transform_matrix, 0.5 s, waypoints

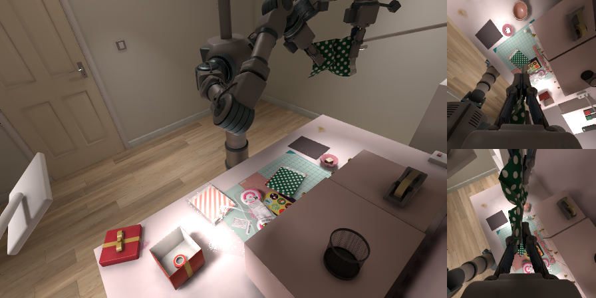R 412 -157 585, 52 45 -73, 65 -76 0, 2. L 504 -86 592, 0 0 -100, 53 -85 0, 2. Base. Camera 529 -957 817, -44 67 -60, 87 49 -9
right matrix: 0.553 0.650 0.522 0.412 0.470 -0.760 0.448 -0.157 0.688 -0.002 -0.726 0.585; gripper: 0.002
left matrix: 0.850 0.527 0.000 0.504 0.527 -0.850 0.001 -0.086 0.001 -0.001 -1.000 0.592; gripper: 0.002
base: 0.000 0.000 0.000

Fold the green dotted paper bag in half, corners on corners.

right matrix: 0.555 0.649 0.521 0.407 0.466 -0.761 0.452 -0.165 0.689 -0.008 -0.725 0.584; gripper: 0.000
left matrix: 0.816 0.578 -0.002 0.504 0.578 -0.816 0.003 -0.086 0.000 -0.004 -1.000 0.592; gripper: 0.000
